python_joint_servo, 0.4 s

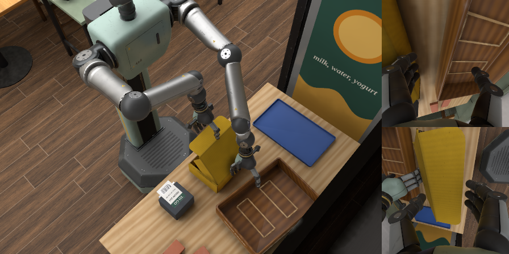R joints 107 10 -111 111 -70 -6 7, 490 -4 237, 26 1 -96, -96 -4 -26, 80, tips 0 -50 145, 23 48 147, 0 48 147, -23 49 147. L joints 86 -2 -125 46 -43 12 -31, 721 -2 99, 27 -17 -95, 96 0 27, 110, tips 0 65 145, 23 -63 147, 0 -63 147, -23 -63 147. Torso joints 795. Base. Camera 1070 -594 1646, -40 34 -85, 71 70 -5
right.servo_j([1.868, 0.177, -1.937, 1.935, -1.215, -0.102, 0.125])
right.gripper.move(0.080)
right.move_thumb(0.000, -0.050, 0.145)
right.move_index(0.023, 0.048, 0.147)
right.move_middle(0.000, 0.048, 0.147)
right.move_ring(-0.023, 0.049, 0.147)
left.servo_j([1.505, -0.036, -2.185, 0.806, -0.750, 0.216, -0.545])
left.gripper.move(0.110)
left.move_thumb(0.000, 0.065, 0.145)
left.move_index(0.023, -0.063, 0.147)
left.move_middle(0.000, -0.063, 0.147)
left.move_ring(-0.023, -0.063, 0.147)
torso.move(0.795)
base.move(0.000, 0.000, 0.000)

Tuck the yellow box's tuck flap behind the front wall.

right.servo_j([1.859, 0.182, -1.931, 1.857, -1.211, -0.012, 0.041])
right.gripper.move(0.088)
right.move_thumb(0.000, -0.053, 0.145)
right.move_index(0.023, 0.051, 0.147)
right.move_middle(0.000, 0.051, 0.147)
right.move_ring(-0.023, 0.052, 0.147)
left.move_thumb(0.000, 0.064, 0.145)
left.move_index(0.023, -0.064, 0.147)
